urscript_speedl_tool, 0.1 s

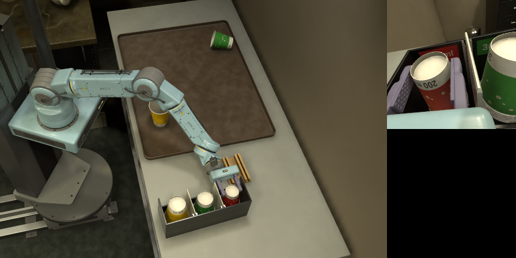R 184 1394 714, 31 2 -95, -95 1 -31, 52. Base. Camera 2335, 4 82 58, 100 -5 0

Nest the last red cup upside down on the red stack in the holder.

speedl(in_tool([0.000, 0.000, 0.000, 0.00, 0.00, 0.00]), a=5)
rq_move(47)
set_base([0.000, 0.000, 0.00])
